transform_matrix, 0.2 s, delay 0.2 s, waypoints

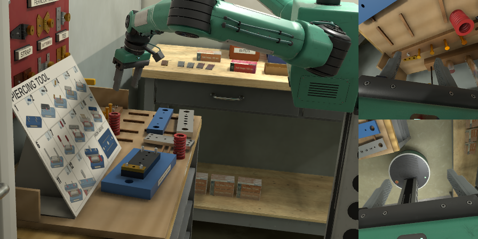R 409 -203 341, 0 1 -100, 0 -100 -1, 110. L 646 105 149, 23 -16 -96, 57 82 0, 65. Base. Camera 253 1670 566, 13 -94 -31, -99 -16 6
right matrix: 1.000 0.000 0.003 0.409 0.000 -1.000 0.005 -0.203 0.003 -0.005 -1.000 0.341; gripper: 0.110
left matrix: -0.791 0.567 0.229 0.646 0.544 0.824 -0.158 0.105 -0.279 0.000 -0.960 0.149; gripper: 0.065
base: 0.000 0.000 0.000

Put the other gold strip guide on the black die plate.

right matrix: 1.000 0.000 -0.002 0.409 0.000 -1.000 0.000 -0.204 -0.002 0.000 -1.000 0.341
left matrix: -0.881 0.347 0.320 0.689 0.328 0.938 -0.116 0.029 -0.340 0.003 -0.940 0.126
